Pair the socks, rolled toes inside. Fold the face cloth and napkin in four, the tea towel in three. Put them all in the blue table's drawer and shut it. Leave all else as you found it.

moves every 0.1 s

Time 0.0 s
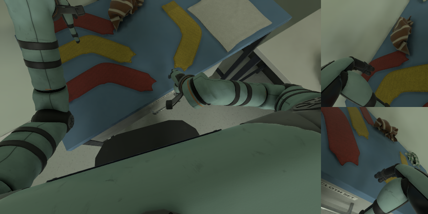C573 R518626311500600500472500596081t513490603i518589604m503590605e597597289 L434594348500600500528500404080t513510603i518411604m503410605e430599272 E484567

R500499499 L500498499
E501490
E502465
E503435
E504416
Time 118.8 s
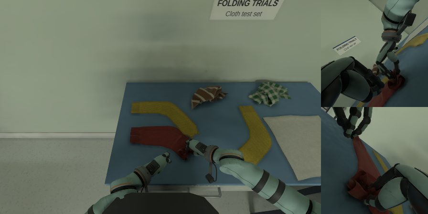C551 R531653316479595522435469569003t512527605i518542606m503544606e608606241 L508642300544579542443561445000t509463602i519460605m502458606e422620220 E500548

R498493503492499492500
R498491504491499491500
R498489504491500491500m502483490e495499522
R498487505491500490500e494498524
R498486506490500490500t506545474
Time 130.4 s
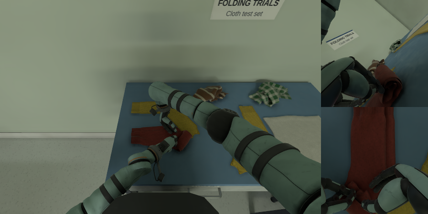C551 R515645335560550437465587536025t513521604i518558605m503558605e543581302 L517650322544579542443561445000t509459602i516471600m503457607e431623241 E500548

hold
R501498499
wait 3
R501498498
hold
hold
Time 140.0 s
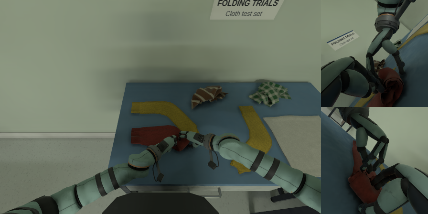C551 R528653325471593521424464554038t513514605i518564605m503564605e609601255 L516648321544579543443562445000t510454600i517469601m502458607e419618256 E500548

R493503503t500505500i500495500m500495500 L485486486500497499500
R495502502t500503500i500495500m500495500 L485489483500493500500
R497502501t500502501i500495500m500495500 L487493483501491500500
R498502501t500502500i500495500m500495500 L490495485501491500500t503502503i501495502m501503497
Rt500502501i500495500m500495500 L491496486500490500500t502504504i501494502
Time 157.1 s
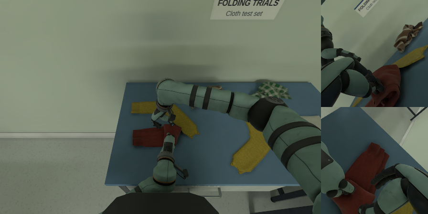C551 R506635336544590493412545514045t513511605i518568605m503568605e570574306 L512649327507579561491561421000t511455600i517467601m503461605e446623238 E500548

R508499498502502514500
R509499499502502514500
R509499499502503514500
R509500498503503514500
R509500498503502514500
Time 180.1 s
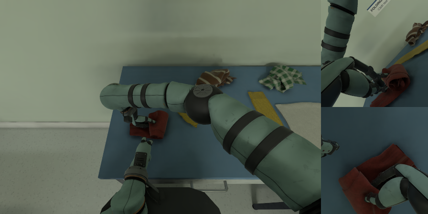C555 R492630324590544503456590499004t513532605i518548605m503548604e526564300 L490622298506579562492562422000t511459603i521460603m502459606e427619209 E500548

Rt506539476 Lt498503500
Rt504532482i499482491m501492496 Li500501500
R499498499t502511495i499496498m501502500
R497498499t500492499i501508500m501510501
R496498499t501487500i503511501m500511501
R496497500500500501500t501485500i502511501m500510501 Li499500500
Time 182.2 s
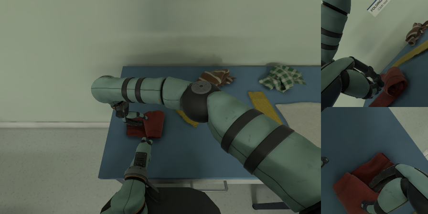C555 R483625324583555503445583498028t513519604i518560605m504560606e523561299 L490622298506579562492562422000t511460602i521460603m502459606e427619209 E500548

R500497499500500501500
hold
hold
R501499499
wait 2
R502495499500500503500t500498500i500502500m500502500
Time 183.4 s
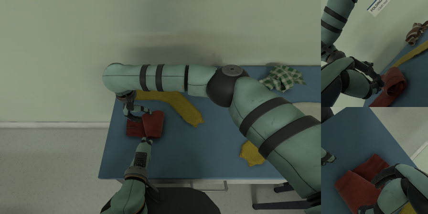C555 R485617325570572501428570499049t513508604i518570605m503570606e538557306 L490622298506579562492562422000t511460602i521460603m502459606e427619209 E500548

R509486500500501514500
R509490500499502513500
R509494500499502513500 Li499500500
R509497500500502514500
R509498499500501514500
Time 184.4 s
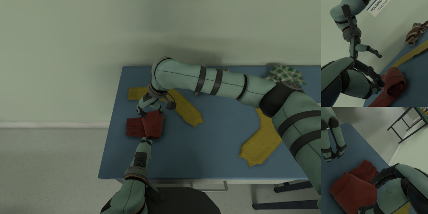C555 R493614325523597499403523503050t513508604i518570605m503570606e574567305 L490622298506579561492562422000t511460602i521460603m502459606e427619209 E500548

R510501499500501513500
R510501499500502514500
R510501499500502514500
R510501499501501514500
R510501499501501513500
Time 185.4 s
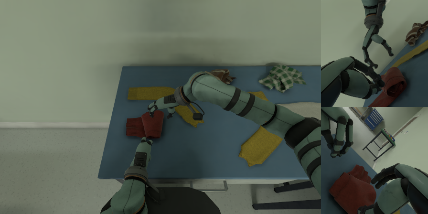C555 R500616325483599501402483507050t513508604i518570605m503570606e593584290 L490622298506579562492562422000t511460602i521460603m502459606e427619209 E500548

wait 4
R499499499
R498499499 Li499501499
hold
hold
hold
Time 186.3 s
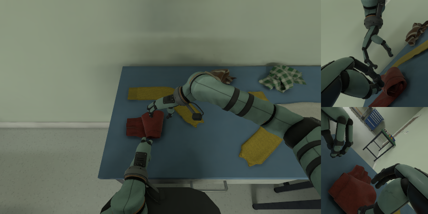C555 R500617325483599501402483507050t513508604i518570605m503570606e593584290 L490622298506579562492562422000t511460602i521460603m502459606e427619209 E500548

R500500499500500502500t500499500i500501500m500502500 L498498499
R500502499500499504500 L495498499
R499504498500499506500 L491498499e490499502
R499506497500499508500 L488498499
R499508497501499508500 L487498500500500500500
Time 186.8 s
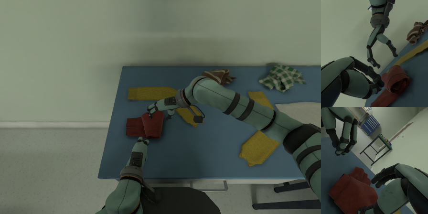C555 R499619325474597501404474506052t513507604i518571605m503572606e594588286 L486621298506579561492562422000t511460602i520460603m502459606e423618209 E500548

R499509498501499508500 L487498499
R499509498500499506500 L486498499
R500509498500499503500 L486497499500501500500
R500510499 L486498499t497503500
R500510499 L486498500500501500500
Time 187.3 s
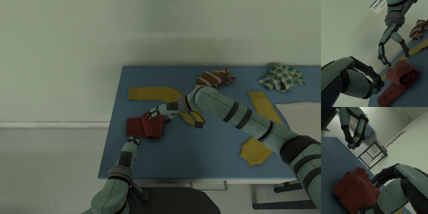C555 R499624324466594501406466504052t513507604i518571605m503572606e593594281 L479621298507579561491561422000t511460602i520460603m502459606e416615208 E500548

R500510499 L487498499500502500500
R500510499 L486498499500502500500t497503501
R500510499 L487498499500503500500e479492503
R500510499 L488498499500503500500e480491504
R500507499 L491498500500502500500e485493502
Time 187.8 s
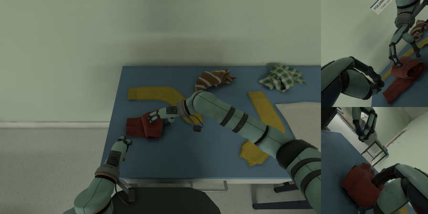C555 R499631324466594501406466504052t513507604i518571605m503572606e592597280 L471620298510579560487561422000t511460602i520460603m502459606e406611209 E500548

R500504499 L494498499
R500502499 L497499499500501500500
hold
hold
Ri499500500
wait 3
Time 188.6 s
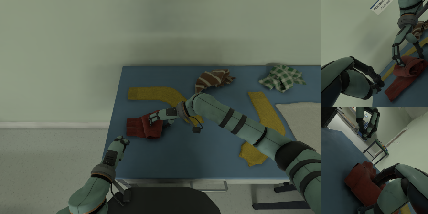C555 R499633324466594501406466504052t513507604i517572605m503572606e591597279 L470621299512579560486561422000t511460602i520460603m502459606e403610209 E500548

R501499500
hold
hold
hold
R499499499500500501500t500506500i501495500m500495500 Lm499499500
hold
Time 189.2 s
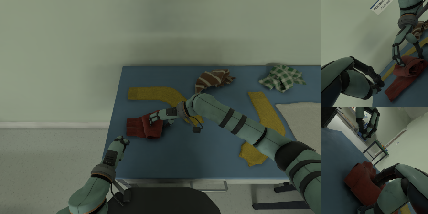C555 R499633324465594501406465504048t513509604i518570605m503570606e591598279 L470621299512579560486561422000t511460602i520460603m502459606e403610209 E500548

R499499499500500501500i500495500m500495500
R498500499t500504500i500495500m500494500
R498500499500500501500t500504500i500495500m500494500
Ri500495500m500494499
R499500499501500501500t500504500i500495500m500494499
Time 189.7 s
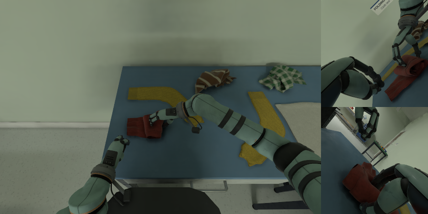C555 R498633324463593501407463504035t513515604i518564605m504563605e591598279 L470621299512579560486561422000t511460602i520460603m502459605e403610209 E500548

R498500499t500504500i500495500m500494500
R498500499500500501500t500504500i500495500
R498501500t500504500i500495500m500495500
R498501500t500504500i500494500m500494500
R498501499t500504500i500494500m500494500
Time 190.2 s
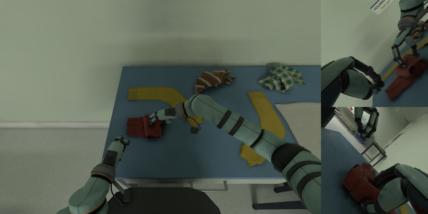C555 R497633325462593501408462503026t513519605i518559606m504558606e590599278 L470621299512579560486561422000t511460602i520460603m502459605e403610209 E500548

R498501499t500505500i500493500m500494500
R498502499i500493499m500493499
Rt500506500i500492499m500492499
R498503499t500503499i500496499m500497499
R498504499t501518495i499487496m500492497
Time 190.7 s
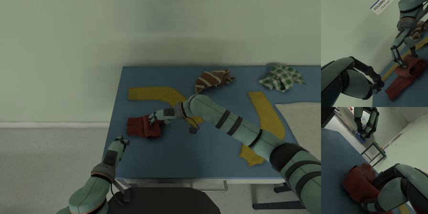C555 R495633325462592501408462503020t513521605i518554606m503553606e589599279 L470621299511579560486561422000t511460602i520460603m502459605e403610209 E500548

R498504499t503533486i498477490m501487494
Rt505541478i498472486m501484492
Rt504534481
Ri495475487
hold
Rt504533481i497474487m499485493
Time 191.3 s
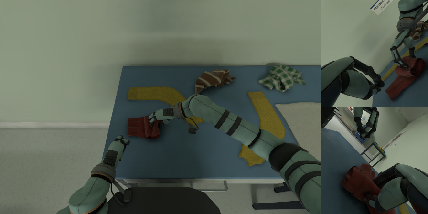C555 R495633325462592501408462503008t514530603i519551605m505551605e588599279 L470621299511579560486561422000t511460602i520460603m502459605e403610210 E500548

Rm499484493 Lt498504501
Ri497473486
Rt505534480i497473486
Rt505535480i497473486m503485493
hold
Ri498472486
R501504500t505536479m504485493
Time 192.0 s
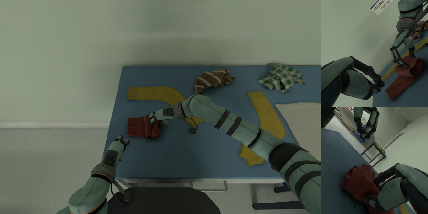C555 R495633325462592501408462503007t513529603i518550605m500549605e588599279 L470621299512579560486561422000t511460602i520460603m502459605e403610210 E500548

R504504500i498472485
R508504501500501498500
R512503501500501496500
R516502500500500494500i498471485m504485493
R518500500499500492500
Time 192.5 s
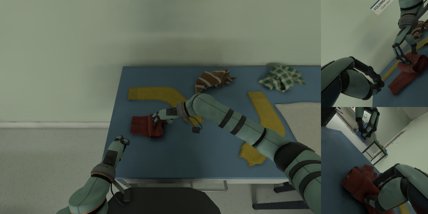C555 R500633325466594502406466504007t513529603i518550606m500548605e592597279 L470621299512579560486561422000t511460602i520460603m502459605e403610209 E500548

R517497500499500490500t505537479 Li499501500
R515495499499500487500i498471484m503484492e507486510
R511492499499500485500t505538478
R507490499500500484500t505539477m502484492
R504489499500500485500i498472484
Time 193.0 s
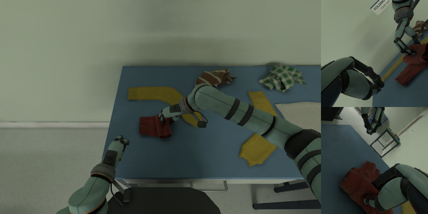C555 R507629325489599501401489504007t513527604i517547606m503546605e595588285 L470620299511579560486561422000t511460602i520460603m502459605e403610209 E500548

R501490500499500485500
R498490500499500485500
R495491499499500485500t505541476
R493491499499500485500
R490491499500500485500
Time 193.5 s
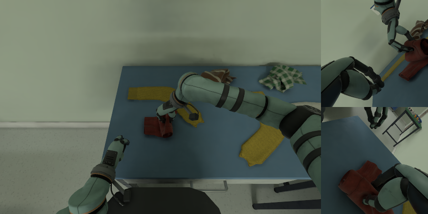C555 R507625325517598499402517504007t514526605i518545605m505545605e588577296 L470620298511579560486561422000t511460602i520460603m502459605e403610209 E500548

R489492499500500485500
R488493500499501486500
R488493499499501486500m499486493
R488495499500500485500
R488497499500500485500t505542476
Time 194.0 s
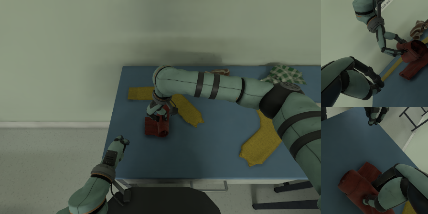C555 R502622325541591497409542505006t514526605i518545605m504544605e572567305 L470620298511579560486561422000t511460602i520460603m502459605e403610209 E500548

R487498499499501485500i498474485
R488499499499501486500t505543476
R488501499500501486500t505543475
R487502500500502486500t505544475i498474485m501487493 Li501500500
R487502500499502486500 Lt497504501
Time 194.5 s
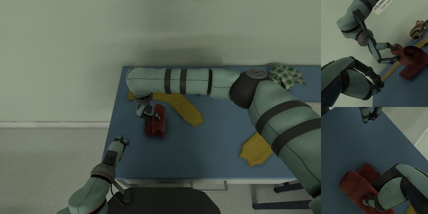C555 R495623325567574494426568506006t514525605i517544605m503543605e551561308 L470620298511579560486561422000t511460602i520460603m502459605e403610209 E500548

R487503499499501485500
R486505499500500486500i498473484m501486492
R486507499500500487500 Li499500500
R488510499500500489500
R491512499500500492500t505545474 Lt497504500
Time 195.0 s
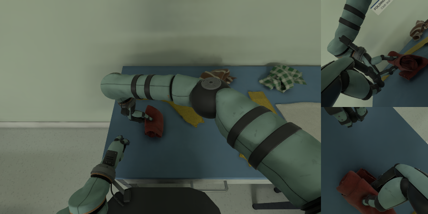C555 R488625325583555492445583505005t514525605i517543605m504542604e527562301 L470620298511579560486561422000t511460602i520460603m502459605e403610209 E500548

R495511499500500495500 Li500501499
R498507498
R499503498 Li500501500
R500500499501499500500
hold
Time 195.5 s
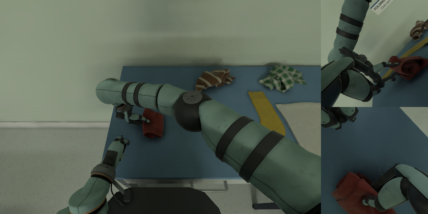C555 R486630325586550492451587505005t514525605i517543605m504542604e519565295 L470620298512579560486561422000t510461601i520461603m502459605e403610209 E500548

hold
hold
Li499500499
R503499499
hold
R502498499
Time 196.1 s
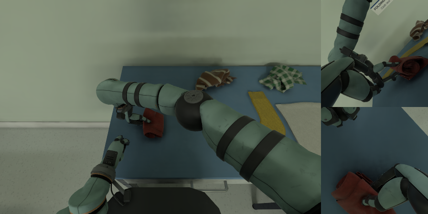C555 R486630325586550492451587505005t514525605i517543605m504542604e520565296 L470620298512579560486561422000t510461601i519461603m502459605e403610209 E500548

Li500501500
hold
hold
hold
Lm500499500
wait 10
Li499501500
hold
Rt505543476i498476486m500488493
R500498498t502529488i499489494m500498498
R498498498t500506497i500508499m499511500
R497498499499500501500t499494499i501517500m499517500
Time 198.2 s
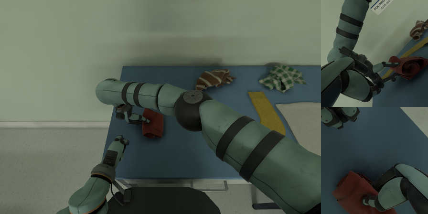C555 R485630325586550492451587505008t514526605i516547605m504547605e519565295 L470620298512579560486561422000t510462601i519461603m502459605e403610209 E500548

R497497499500500502500t499490499i501516499m499516500 Lm500499501
R497496498500500503500t499489500i501513500m500511501
R497495498500500503500t499495500i500504500m500504500
R497495498500500503500t500499500i500499500m500500501
R497495499501500503500t500501500m500499500
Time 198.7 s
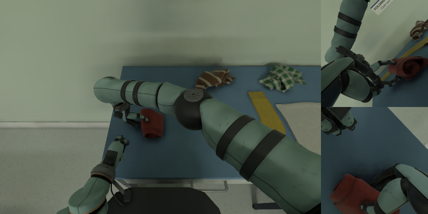C555 R483628324584554492447584504033t512517604i518562605m503562605e520564296 L470620298512579560486561422000t509463602i519461603m501458606e403610209 E500548

R497494499501500503500m500499500
R497494499500500503500
R497495499500500504500
R497495499500501504500 Lm500501499
R497494499500500504500 Lt499501501
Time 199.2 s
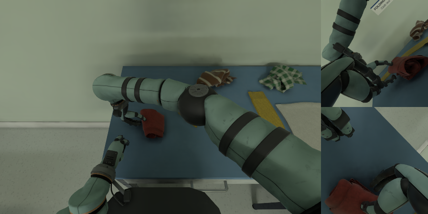C555 R481626324580559492441581505031t513518604i518561605m503561605e522562298 L470620298512579560486561422000t509463602i519461603m501458606e403610209 E500548

R498494499501500504500e504493505
R498494499501500504500e504492505
R497494499500500504500e502494503
R497495499500500504500
R498495499500500503500
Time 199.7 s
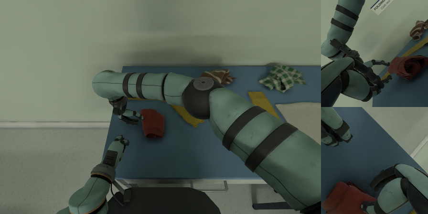C555 R479625325576564493436577505031t513518604i518561605m503561605e525559300 L470621298512579560486561422000t509462602i519461603m501458606e403610209 E500548

R499496499500500502500
R500497499500500502500
hold
hold
R502494499501501502500 L500498499t499502501m501500500
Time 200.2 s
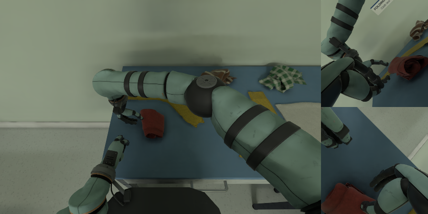C555 R478624325574567493433574505031t513518604i518561605m503561605e526559301 L470621298512579560486561422000t509462602i519461603m501458606e403610209 E500548

R504490500501502505500 L500498500t498509502i501494501m500495501
R508485500501502508500 L500498502500499501500t498519502i501484501m500487501
R512481501501503511500 L499497504499499501500t498522501i501481500m499485500
R516480502501505512500 L498496507498499501500t501515500i500485500m500486499
R518482502501506513500 L498496510497499501500t502507500i499491500m501492499
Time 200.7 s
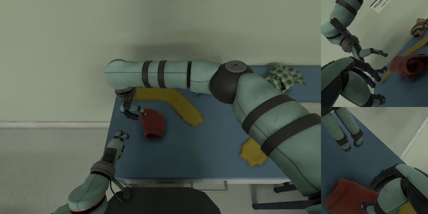C555 R482616325562578491423562511031t513518604i518561605m503561605e542554308 L469620301510580559486560421026t507482604i520444603m501443606e404610211 E500548

R519487502501506512500 L497496511496499501500t503502500i498496501m502496499
R521491503502506512500 L497495513496499501500t502500501
R523494504502507512500 L496494517495498501500t502499500m501500500
R526497504502508511500 L496494521494497501500t502499500e506508528
R529498505502509510500 L496494526492497501500t502499500
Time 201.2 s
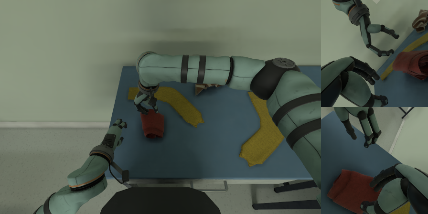C555 R493613327540591489413542524031t513518604i518561605m503561605e566555309 L466618310507586551488552415031t510483604i518440604m503439606e405614222 E500548

R531499506503509510500 L495493529491497501500
R531499506503509509500 L495492531490497502500t501499500i500500501
R530498505503509508500 L495493533490496502500e518505543
R529498505503509508500 L496493534490496501500e518502543
R528499505503509507500 L497494534490497500500t501499500e519499542
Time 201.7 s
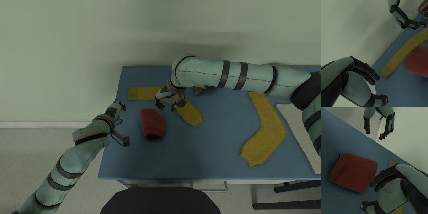C555 R509613331522597489413524542031t513518604i518561605m503561605e589559302 L463616327502594534493534406030t512483604i518440605m503439606e414617243 E500548

R527499503503509506500 L498496534491498500500e518496540
R525500502504509506500 L499497534491498501500e517494538
R523503502504508506500 L501499534492497501500e516491537
R522505502503508505500 L502502533493497501500
R521508501503508504500 L503505533493498500500
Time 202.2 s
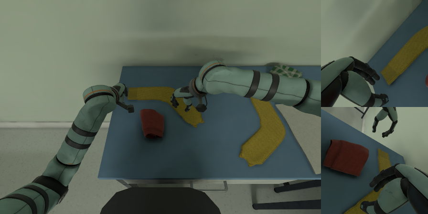C555 R521614333510599493418512556031t513518604i518561605m503561605e604562293 L463616345500598519496519402030t512482604i518440605m503439606e423613264 E500548

R519510501503507504500 L503507533493499500500
R517512500503507504500 L504508532494499500500
R516513500503507503500 L505509531494498500500
R514513499502506502500 L505510530495498500500
R512512499502505502500 L506510527496499500500
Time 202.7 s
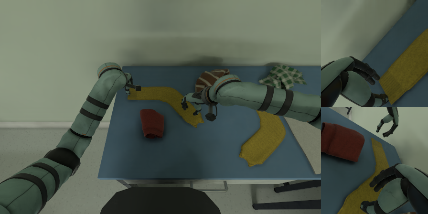C555 R531622334502600498427503568031t513518604i518561605m503561605e612566284 L466622364500600503499503400030t512482604i518440605m503439606e430605279 E500548

R509509499502504501500 L504508520498500500500
R505506499 L502505513499500500500
R502502499500501500500 L500502506
hold
L499498499
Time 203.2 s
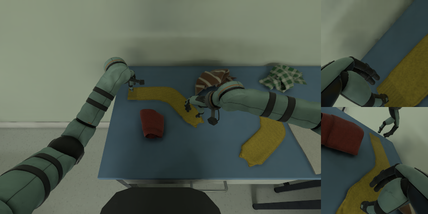C555 R534625334500600499430501571031t513518604i518561605m503561605e613568281 L468625371500600500499500400030t512482604i518440605m503439606e433601285 E500548

hold
R499499499
hold
R498499499
R497499499
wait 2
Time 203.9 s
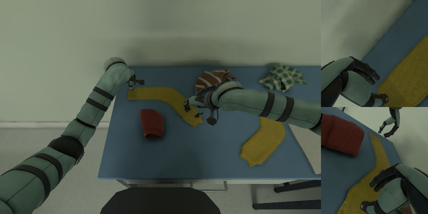C555 R533625334500600499430501571031t513518604i518561605m503561605e613569281 L468625371500600500500500400030t512482604i518440605m503439606e432601284 E500548

R500500499 L499500499
R501502500501501500500 L499503499
R502504500501502500500 L499505499
R502506500501503500500 L499507499
R502507501 L499508498
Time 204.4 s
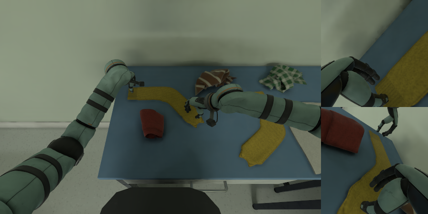C555 R534627334500600500431500573031t513518604i518561605m503561605e613571280 L467627371500600500500500400030t512482604i518440605m503439606e432601284 E500548

R502507501500502500500 L498508498499499500500
R501508500500502500500 L498509499
R500508499 L500509499500500500500
R500508499 L500508499
R500508499 L499507499
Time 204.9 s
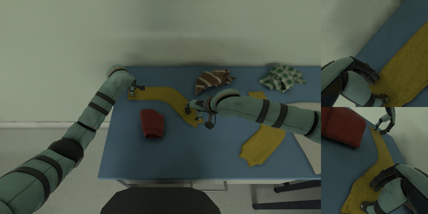C555 R535633335500600500433500574031t513518604i518561605m503561605e612574280 L467633371500600500500500400030t512482604i518440605m503439606e432602283 E500548

R499506499 L499505499
R499503499 L499503499
Rt500503500i500499500m500499500
Rt501508499i500496500m500498500 Li500499500m501500500
Rt501512498i500493499m500496499 L500500499
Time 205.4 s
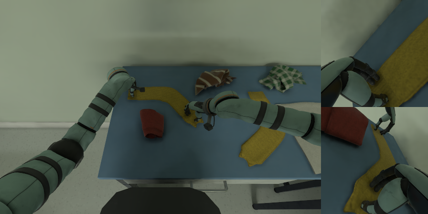C555 R535635335500600500433500574027t513520604i518559605m503560605e612575280 L467635371500600500500500400030t512482604i518440605m503439606e432602283 E500548

Rt501509498
Rt500504500i500497500m500497500
Rt500499500
Rt499497501i500501501 Li499499500
Lm500500499
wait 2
R499500500t500502500i500498500m500498500 Lt500496500i500504500m500504500
